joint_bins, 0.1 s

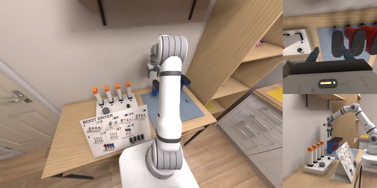R joints 17 34 84 0 61 -17, 635 -177 278, 2 0 -100, 0 -100 0, 75. Torso joints 581. Base. Head -17 47. Camera 0 127 792, 65 -20 -73, -29 -96 0

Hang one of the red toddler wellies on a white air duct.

135 133 122 128 129 121 173 128 128 128 128 128 128
